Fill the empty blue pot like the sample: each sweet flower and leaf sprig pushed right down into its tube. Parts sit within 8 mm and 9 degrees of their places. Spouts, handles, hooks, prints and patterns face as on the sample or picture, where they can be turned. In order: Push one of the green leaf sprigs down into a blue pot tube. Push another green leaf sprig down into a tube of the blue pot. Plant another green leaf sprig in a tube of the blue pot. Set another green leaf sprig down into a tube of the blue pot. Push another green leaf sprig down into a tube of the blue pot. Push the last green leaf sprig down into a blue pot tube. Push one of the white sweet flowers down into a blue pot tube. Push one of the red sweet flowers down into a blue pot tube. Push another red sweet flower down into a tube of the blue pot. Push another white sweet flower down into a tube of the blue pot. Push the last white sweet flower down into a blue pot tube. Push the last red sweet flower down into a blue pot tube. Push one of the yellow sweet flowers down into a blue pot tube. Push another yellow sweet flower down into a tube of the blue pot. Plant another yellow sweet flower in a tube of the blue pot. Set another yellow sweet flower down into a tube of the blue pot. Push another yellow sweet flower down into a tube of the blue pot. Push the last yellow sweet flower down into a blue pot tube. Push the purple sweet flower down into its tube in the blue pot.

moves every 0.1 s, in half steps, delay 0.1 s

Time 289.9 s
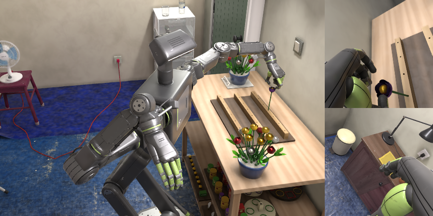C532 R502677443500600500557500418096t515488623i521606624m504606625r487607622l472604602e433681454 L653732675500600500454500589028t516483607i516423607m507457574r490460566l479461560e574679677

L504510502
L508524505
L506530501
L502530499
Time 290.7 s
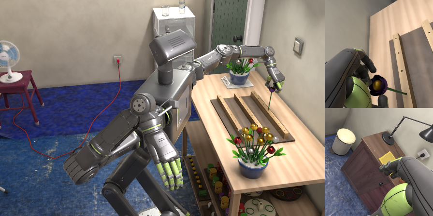C532 R502677443500600500557500418096t515488623i521606624m504606625r487607622l472604602e433681454 L654739676500600500454500589028t516483607i516423607m507457574r490460566l479461560e577681675

L499498498
hold
hold
Lt500495500i500506501
Li501510501
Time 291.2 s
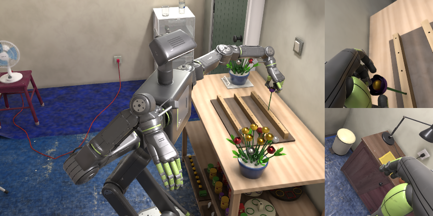C532 R502677443500600500557500418096t515488623i521606624m504606625r487607622l472604602e433681454 L654739676500600500454500589028t516483607i516423607m507457574r490460566l479461560e577681675

Li500505500
Lt501498500i501504500
Lt500498500
hold
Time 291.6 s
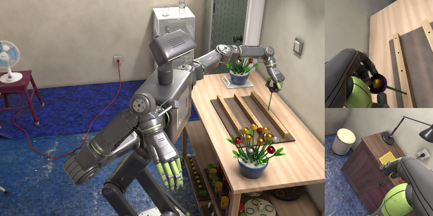C532 R502677443500600500557500418096t515488623i521606624m504606625r487607622l472604602e433681454 L654739676500600500454500589020t517478607i517430608m507457574r490460566l479461560e577681675

Lt500501499i500501499
Lt500498499i500503498m500500499r500500499l500500498
Lm500500497r500500497
Ll501500497
